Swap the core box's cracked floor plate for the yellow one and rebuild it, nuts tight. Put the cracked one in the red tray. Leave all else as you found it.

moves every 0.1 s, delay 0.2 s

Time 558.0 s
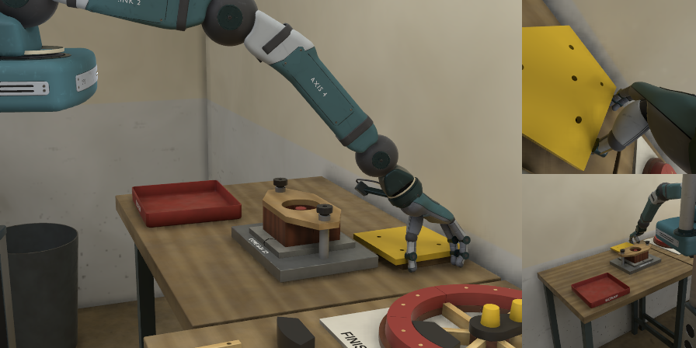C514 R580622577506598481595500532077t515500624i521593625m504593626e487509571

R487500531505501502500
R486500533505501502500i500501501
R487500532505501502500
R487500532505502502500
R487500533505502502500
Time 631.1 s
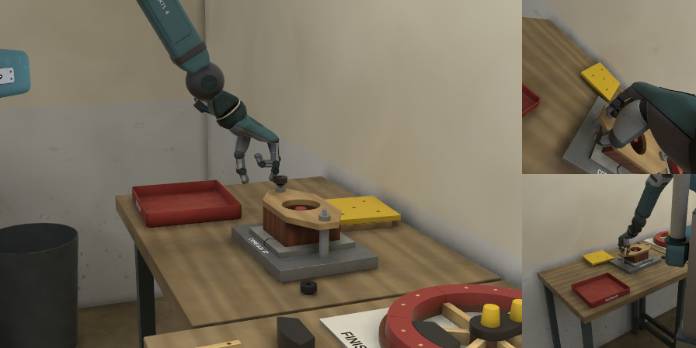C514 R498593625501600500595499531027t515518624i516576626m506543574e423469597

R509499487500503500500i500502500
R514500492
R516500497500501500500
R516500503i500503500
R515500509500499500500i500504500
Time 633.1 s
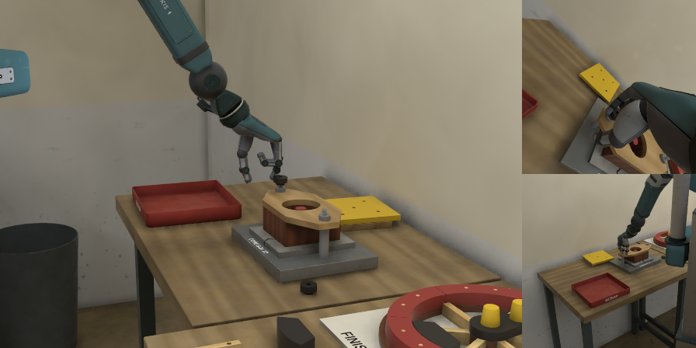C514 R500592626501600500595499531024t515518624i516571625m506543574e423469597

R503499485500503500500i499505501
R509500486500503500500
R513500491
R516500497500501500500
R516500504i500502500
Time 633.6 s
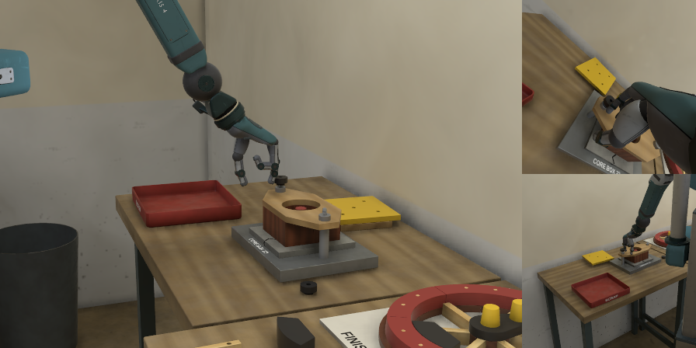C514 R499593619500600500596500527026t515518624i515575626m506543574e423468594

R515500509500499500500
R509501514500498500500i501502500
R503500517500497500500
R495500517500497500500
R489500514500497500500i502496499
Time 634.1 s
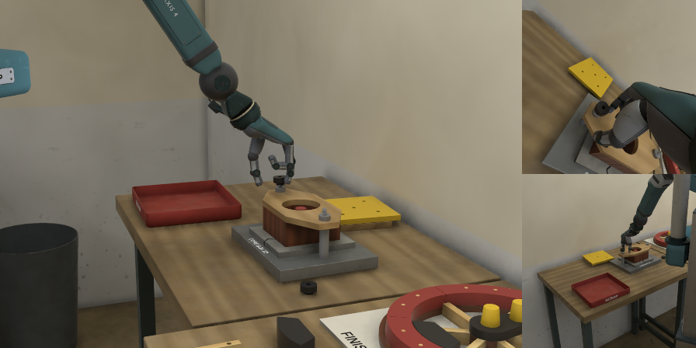C514 R506593621500600500596500527028t515518624i514579626m506543574e425472594

R484500508i501494499
R481501503500498500500i501492499
R482501496i500492499
R485500490500501500500i499494500
R491500486500502501500i499499500
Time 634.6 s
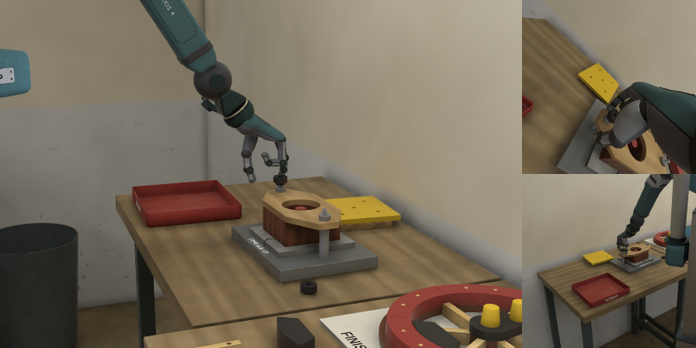C514 R501593627501600500595499531028t515518624i517578625m506543574e423471597

R496500485500502501500i499502501
R502500486500503500500
R508500487500503500500
R514500491500502500500i500502500
R517500497
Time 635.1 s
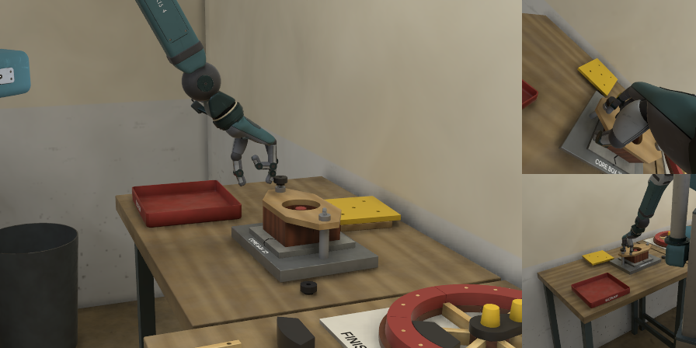C514 R498593620500600500596500528026t515518624i515575625m506543574e423467595

R516500504
R514500509500499500500i500503500
R509500514500498500500i500503500
R503500517500497500500
R495500517500497500500i501498500
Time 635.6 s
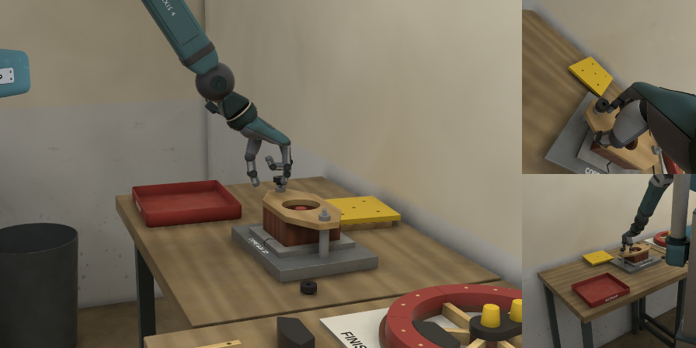C514 R505593619500600500597500526027t515518624i514577625m506543574e425471594

R489500515500497500500i501495500
R484500509i501493500
R482501503i501492500
R482501496i500491500
R485500490
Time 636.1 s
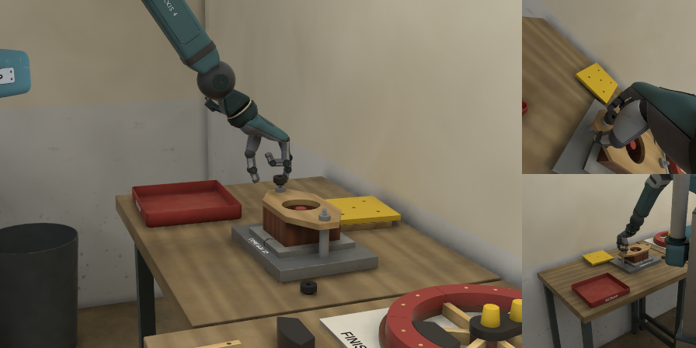C514 R503592627501600500595499530030t515518624i515582625m506543574e424471597

R490500486500501500500
R496500485500502500500i500502500
R503500485500503501500
R508500487500503501500i500503500
R513500491
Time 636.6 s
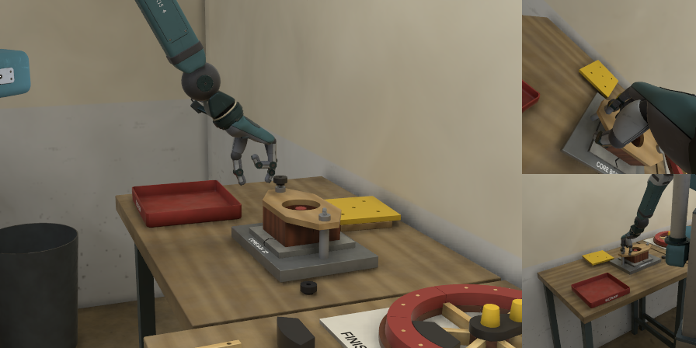C514 R497593622501600500596499529025t515518624i516573625m506543574e423467595

R516500497500501500500i499502500
R517500504
R515500509500499500500i500504500
R509501514500498500500
R504500516500497500500
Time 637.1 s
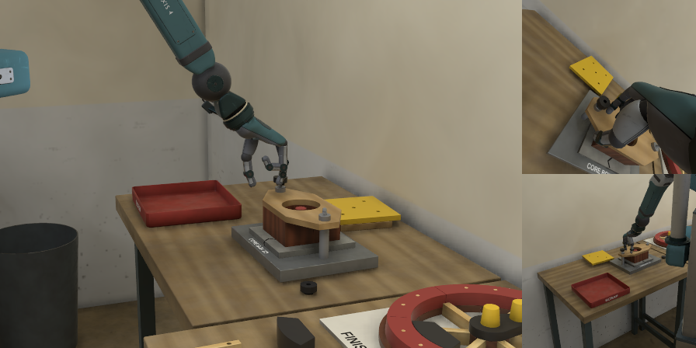C514 R504592618500600500597500526026t515518624i514575625m506543574e425470593

R500500512
Ri501496500
Ri501495500
Ri501494500
R498500501i501493500
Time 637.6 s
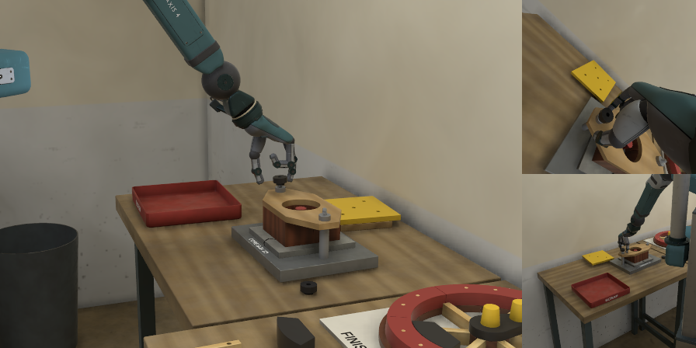C514 R507593624500600500596500528029t515518624i515581625m506543574e425473596

R494500505500499500500i501492500
R489500509500498500500i500492500
R484500507500498500500i500491500
R481500502i500489499
R482500495
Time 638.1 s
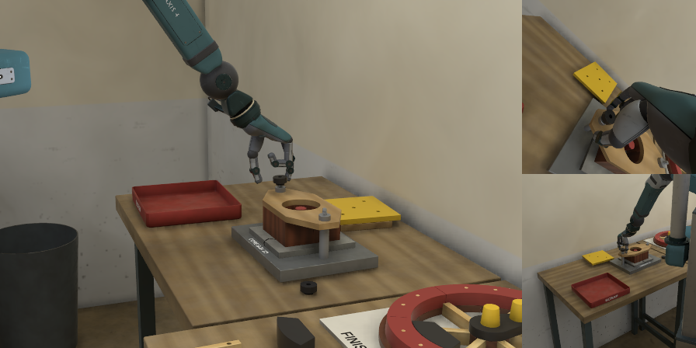C514 R505593626500600500596500530029t515518624i516581626m506543574e424472597

R486500489
R491500486500501500500i499503500
R496500485500502500500i499505500
R503500486500503500500
R509500487500503500500i500503500
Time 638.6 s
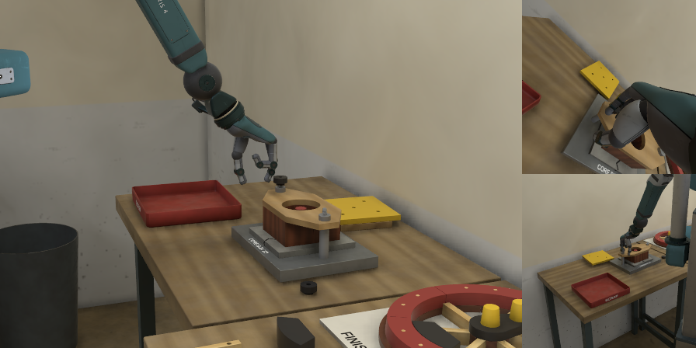C514 R498593623500600500595500530024t515518624i516571625m506543574e423468596

R514500491
R516500497500501500500
R516500504i500503501
R514500509500499500500
R509501514500498500500i501503501
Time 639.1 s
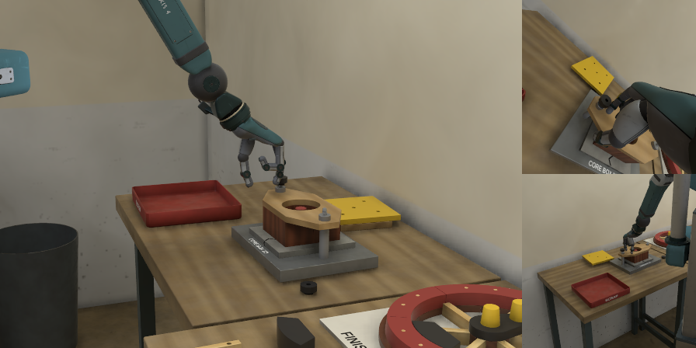C514 R502593618500600500597500526025t515518624i515574625m506543574e424469593

R503500517500497500500
R495500517500497500500
R489500514500497500500i501495500
R484500509i501493499
R482501503500498501500i500492499
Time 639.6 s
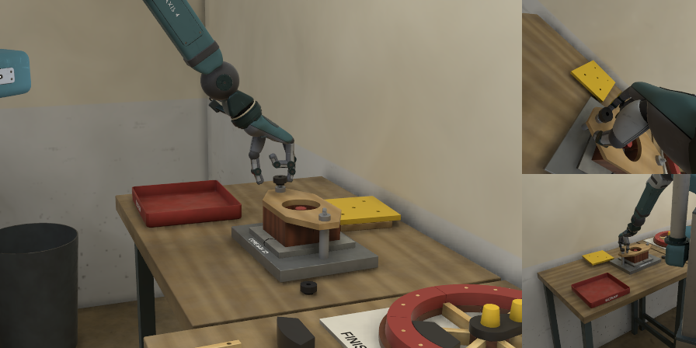C514 R506593624501600500596499529029t515518624i515582626m506543574e425473596

R482501496i500491499
R485500490500501500500i499495499
R490500486500502500500
R496500485500503500500i499501500
R503500486500503500500i499503501
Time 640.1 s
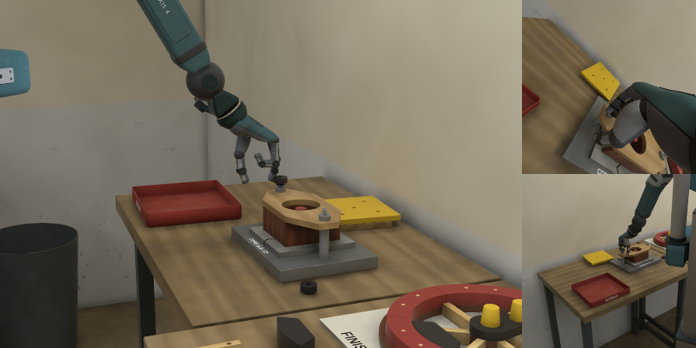C514 R498593625500600500595500531025t515518624i516574625m506543574e423469597

R509500487500503500500
R513500491
R516500497i500502500
R516500504
R515500509
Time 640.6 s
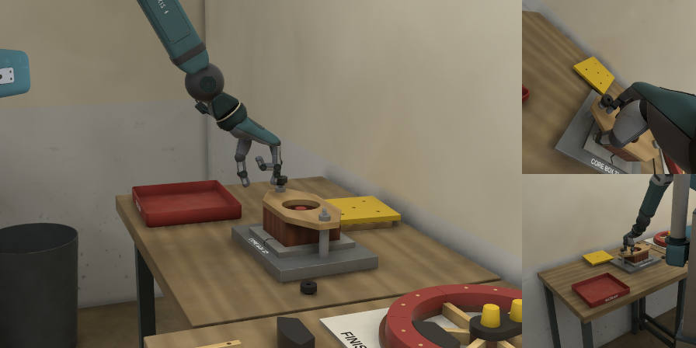C514 R500593618500600500597500526026t515518624i515574625m506543574e424469594

R509500514500498500500i501502500
R503500517500497500500
R495500517500497500500i502498500
R489500514500497500500i502495500
R484500508i501494500
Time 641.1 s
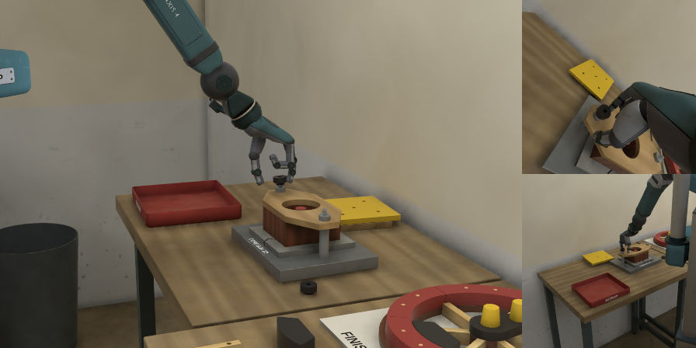C514 R507593623500600500596499528029t515518624i514581625m506543574e425473595

R481501503i500492500
R482501496i499492499
R485500490i499494499
R491500486500501501500
R496500485500502501500i499501500
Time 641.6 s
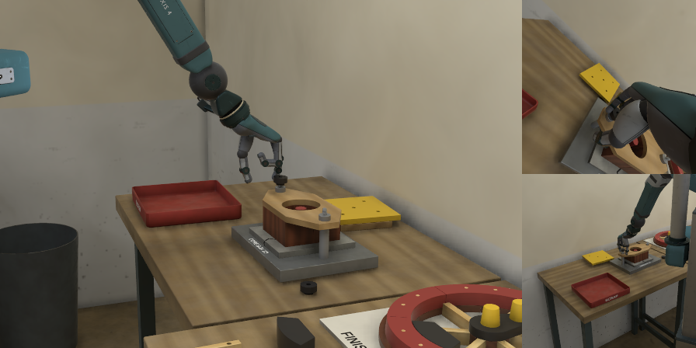C514 R500593626501600500595499531026t515518624i516575625m506543574e423469597

R502500486500503500500i499503500
R508500487500503500500
R514500491
R517500497500501500500
R516500504i501502501
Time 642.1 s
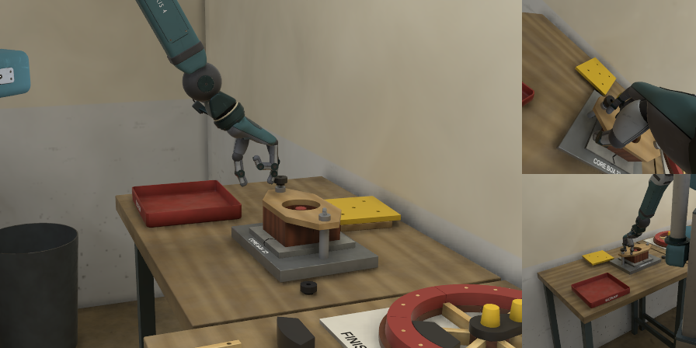C514 R499593619500600500596500527026t515518624i515575625m506543574e423468594

R514500509500499500500i501503501
R509500514500498500500
R503500517500497500500
R495501517500497500500
R489500514500497500500i501495500
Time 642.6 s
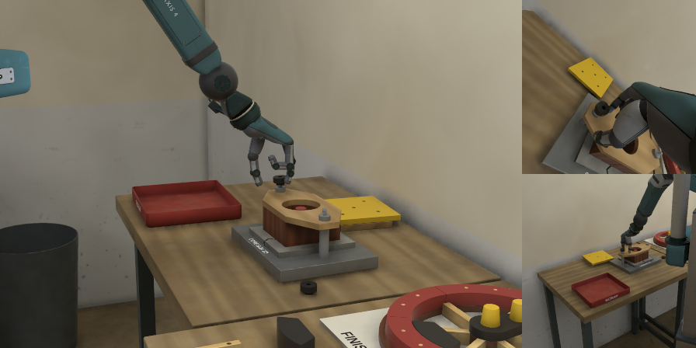C514 R506593621500600500596500527028t515518624i514579626m506543574e425472594

R484500508i501494500
R481500503500498500500i500493500
R481501496i500492499
R485500490500501500500i499494499
R491500486500502501500
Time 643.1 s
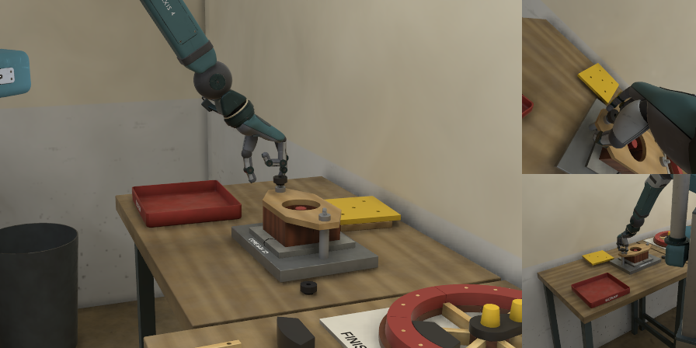C514 R501593627500600500595499531028t515518624i517578626m506543574e423471597

R496500485500503501500i499501500
R502500485500503500500i499503500
R508500487
R514500492500502500500
R516500496
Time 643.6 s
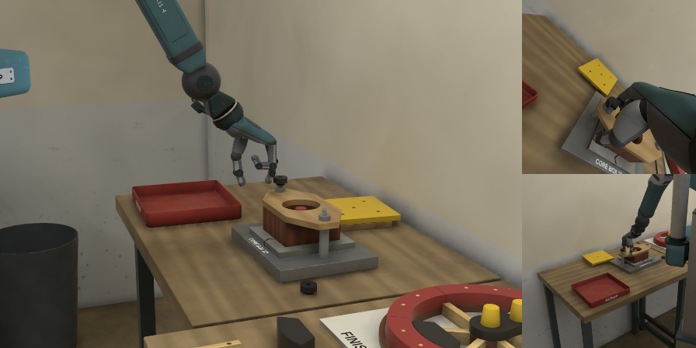C514 R498593620500600500596500528026t515518624i515574625m506543574e423467595

R511500499i500503501
hold
R500500500
Ri501501500
R500500501
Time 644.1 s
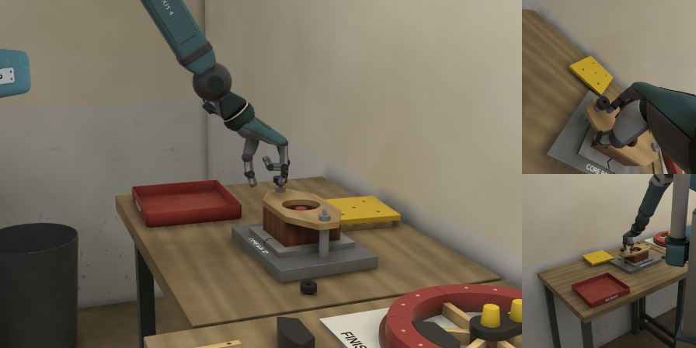C514 R503593618500600500597500526027t515518624i514577626m506543574e424470593

R505500505i501500500
R510500509500499500500
R509500514500498500500i501499500
R503500518500497500500
R495500517500497500500i502496500
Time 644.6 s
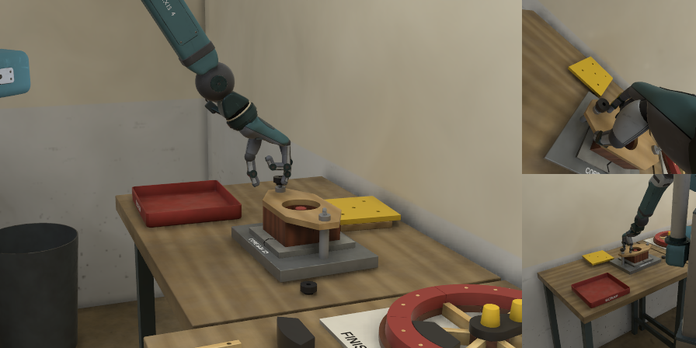C514 R505593619500600500597500526028t515518624i514578626m506543574e425471594

R489500514500497500500
R484500508i501492499
R482501503500498500500i500491499
R483500496i499492499
R486500490500501500500
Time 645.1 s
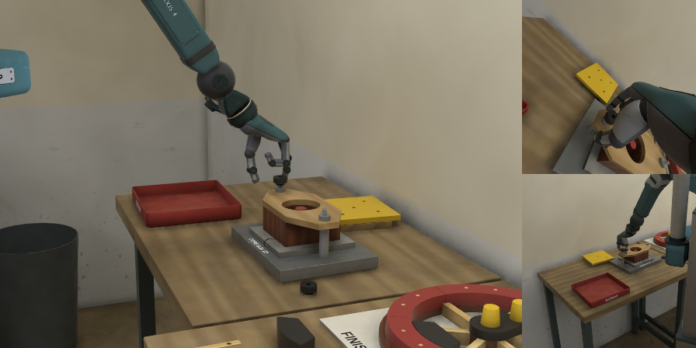C514 R503593627500600500595500530029t515518624i517580626m506543574e424471597

R491500486500502501500i499501500
R496500485500503501500i499503500
R502499486500503500500
R508500487
R514500491500502500500
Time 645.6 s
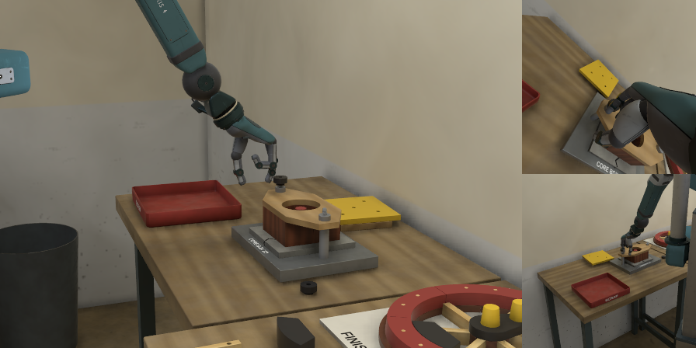C514 R497593622500600500596500529026t515518624i516574625m506543574e423468595

R516500497
R517500504i500503501
R516500509500499500500
R515501515500498500500i501503501
R514501518500497500500
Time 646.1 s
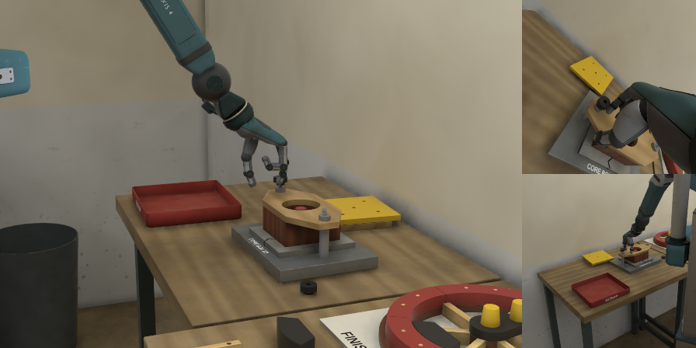C514 R504592619500600500597500526026t515518624i515575625m506543574e425470593

R509501513
Ri500499500
R500499501
Rt500505500i500493499
Rt500511500i500487499
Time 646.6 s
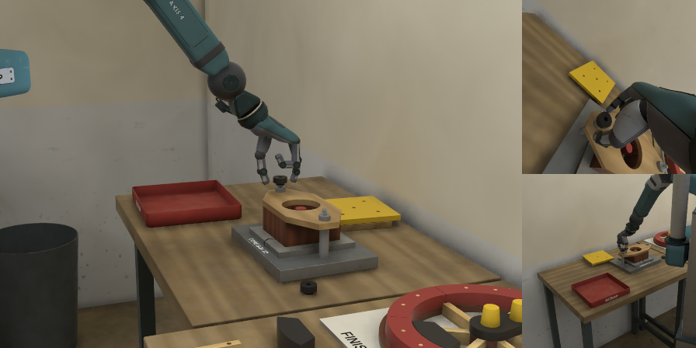C514 R510593625500600500596500528027t515518624i515578626m506543574e426475596

Ri500487500
Rt500501500i500499500
Rt500500499i501497499m500500499
Rt500504499i501494498m500500497
Rt501506499i501492498
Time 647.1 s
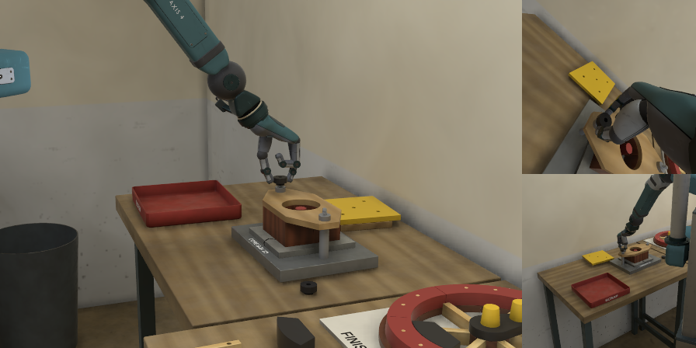C514 R510593625500600500596500528014t515527624i515568626m506543574e425475596

Rt501508499i501490498m500500497
Ri501490498m500500497
Rm500500497
Rm500500497
Ri501490498m500500497
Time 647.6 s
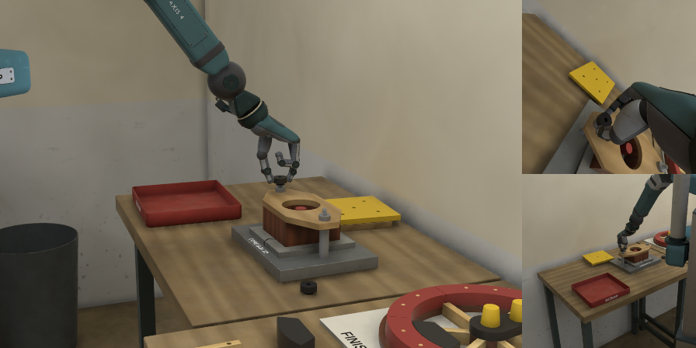C514 R510593625500600500596500528012t516528624i516568625m507543570e425475596

R499497500m500500497
R499494500t500507498m500500497
hold
Rt500508498i501488497m500501498
R500498499
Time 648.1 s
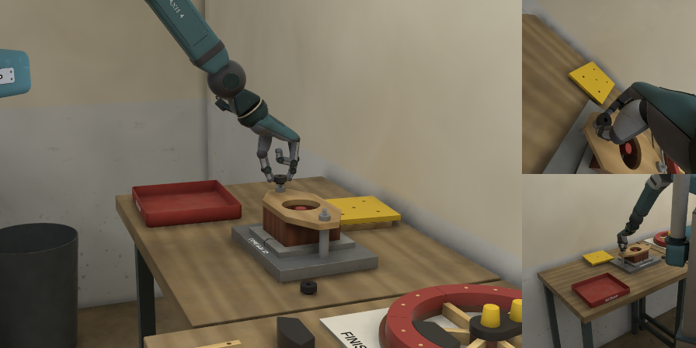C514 R510592625500600500596500528012t516528624i515568625m507543565e425474596

hold
hold
R499496500
R499493500
R497489501
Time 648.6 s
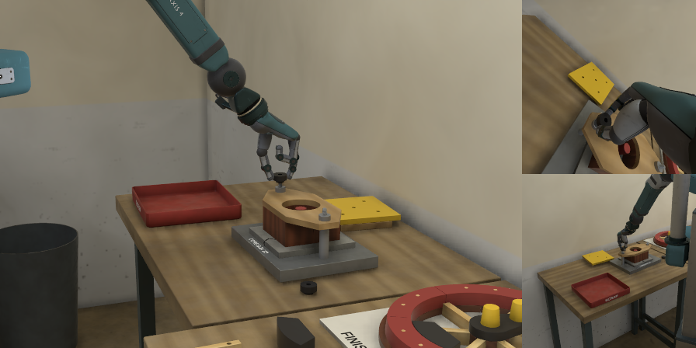C514 R510591625500600500596500528012t515528624i515567625m507544563e425474596

R493488502500499500500
R485491505500498500500
R478495509500497500500
R466499513500496500500
R457501516500495500500
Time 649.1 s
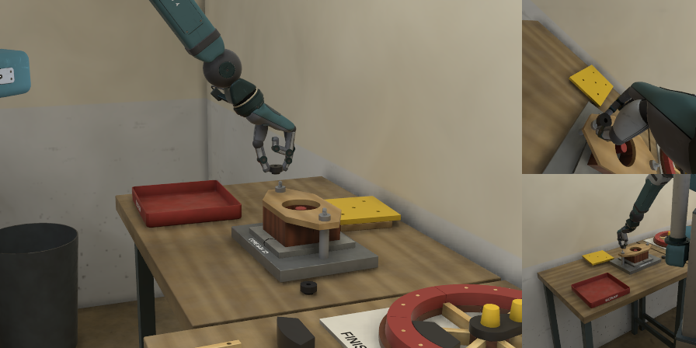C514 R506587626500600500596500529013t515528624i515567625m507544563e423469596

R452505517500494500500
R453511518500494501500
R460525515500495501500
R470537512500496501500
R482547508500497500500
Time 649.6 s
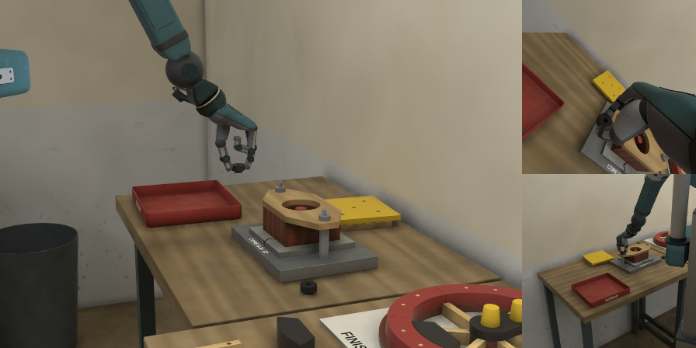C514 R485588633501600500593499538013t515527624i515567625m507544563e418461601

R492551504
R497552501
R499549500
R500535500
R500518500
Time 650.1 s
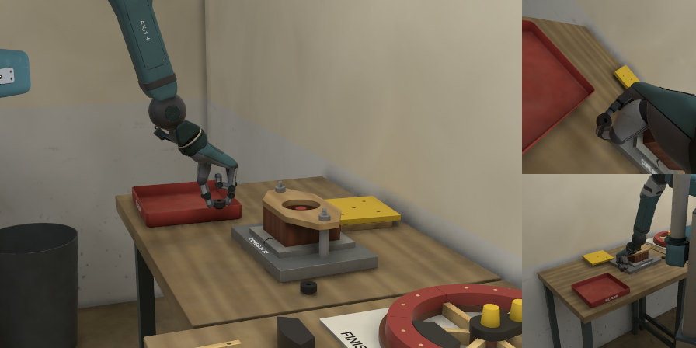C514 R477612637500600500591500542013t515527624i515567625m507544563e422477607

R500505500
hold
hold
Rt499507498i501492498
Rt500502500i501497500
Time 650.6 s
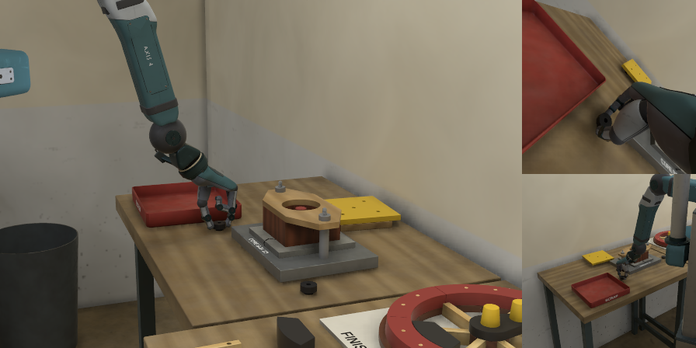C514 R477621637500600500591500542013t515527624i515567625m507544563e424487608

Rt500499500i500501500
Rt501497500i500503500
Rt501495500i500505500
Rt500496500
Ri500503500m500499503
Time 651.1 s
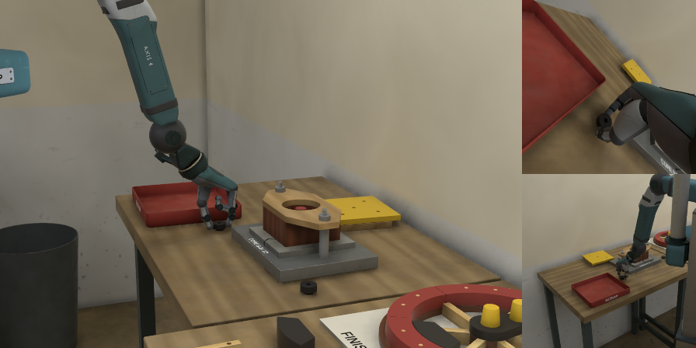C514 R477621637500600500591500542016t515525624i515569625m507544563e424487608

Rt500498500i500502500m500500506
R500498500m500500506
R500489500m500500506
R500477500m500500505
R499462500m500500504
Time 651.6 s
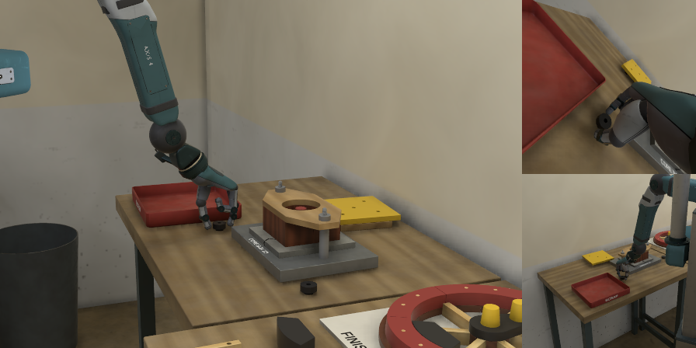C514 R477621637500600500591500542022t515521624i515573625m507544569e424486608

R500451499
R504446496
R509447492499501500500
R520456483498502499500
R530468474497502499500m500500501
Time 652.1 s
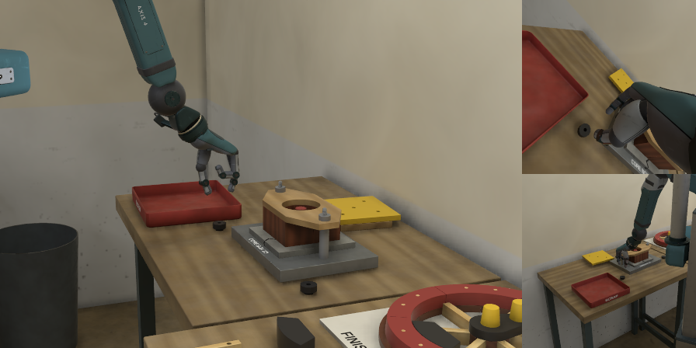C514 R478599636501600500591499542022t515521624i515573626m507544573e420469606

R537482468496502498500
R541492465496502498500
R542499463496502498500
R542500462496502497500
R542500462496502497500
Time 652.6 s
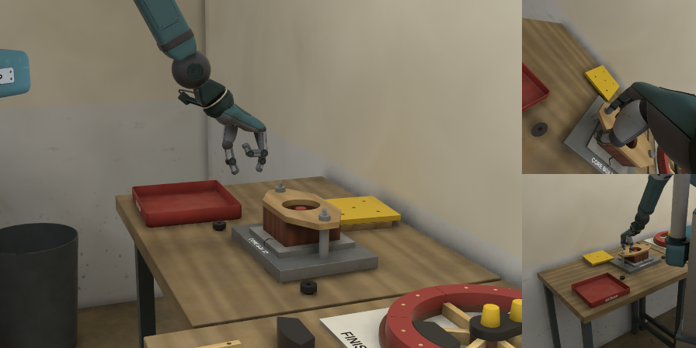C514 R495587621503600494592499538022t515521624i515573626m507544574e420461596

R541500464496501498500
R535500469496501498500
R526501476497501498500
R517505484
R510510490499500499500
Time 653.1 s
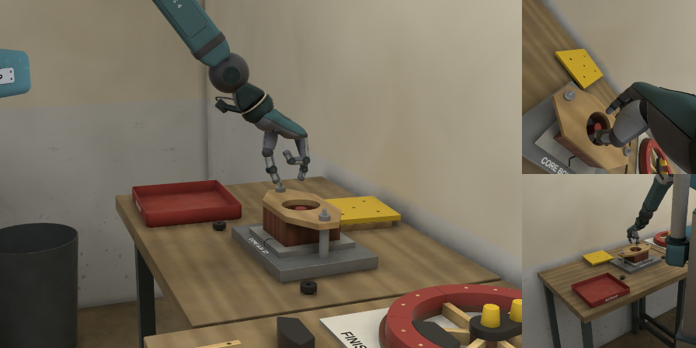C514 R515587604507599487593498536022t515521624i515573626m507544574e426470587

R504509495
hold
hold
hold
hold
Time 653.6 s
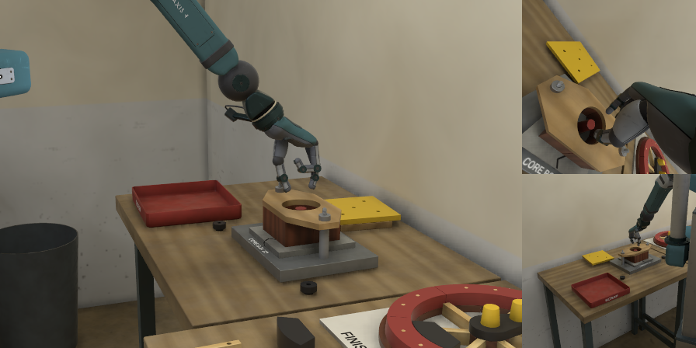C514 R519590601507599485593498535022t515521624i515573626m507544574e428475585

Rt500493502i500509500m499501505
Rt499474501i501528496m498510521
Rt500456492i503544489m496544539
Rt499454483i506542485m498577530
Rt500466481i505531484m499576511
hold
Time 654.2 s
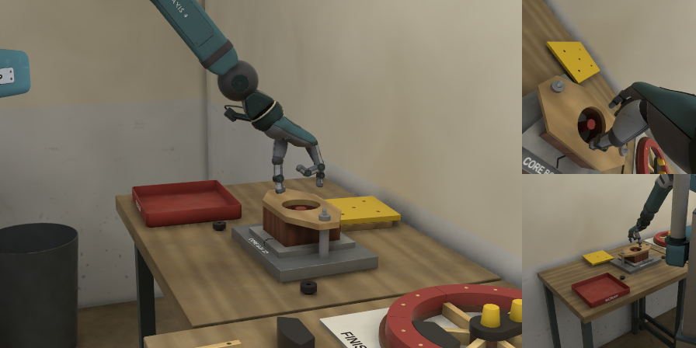C514 R518590601508599485593498535063t515498625i516599623m505554597e428475585

Rm501519493
Rt501498498
Rt501503504i501495505m500496505
R500504500t500512510i501488510m500489510
R500509500m500488509
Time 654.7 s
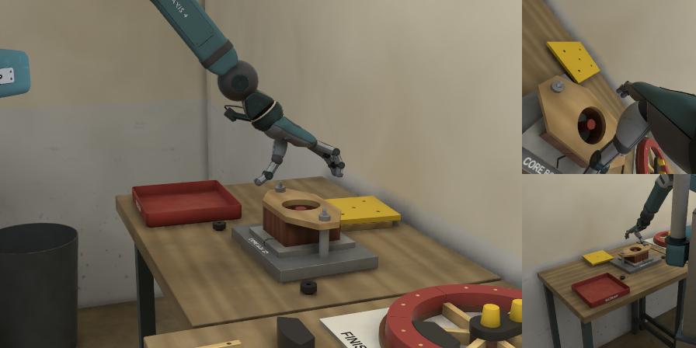C514 R519590601508599485593498535096t515464606i521629607m504630608e428475585

R500512500t500506505i499500500m500499500
R501511500t500502501i500500499m500500499
R501512500t500498498i500497502m500498502
R500512499t500499499i500496503
R500511499t500501500
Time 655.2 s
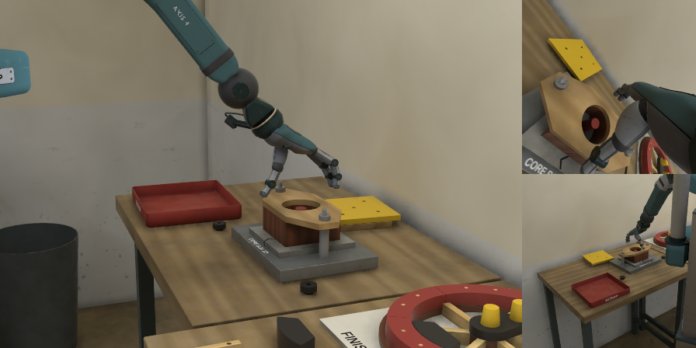C514 R519594601508599485593498535096t515474616i521622613m504622615e429479585

R500509500t500502502i500501500m501500500
R500509500t500503501i500498501m500499500
R499509500t500501501i500499501
R500506500t500501500
Rt500504502i500497501m500498501
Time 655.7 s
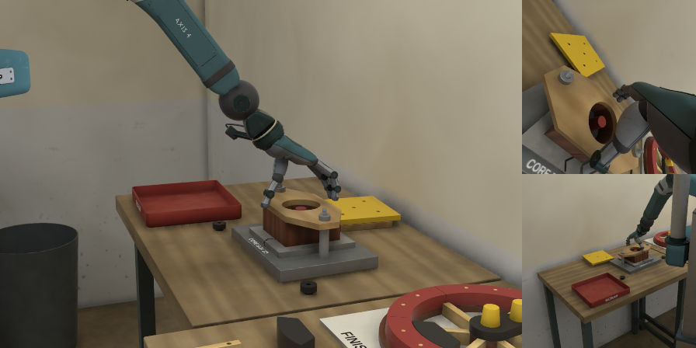C514 R519600601508599485594498535096t515476616i521618616m504618618e430483585

Rt500501500i500499500m500501500
Rt500502502i500496503m500496503
Rt500503502i500495504m500496503
Ri500497502m500495503
Rt500503502m500495503
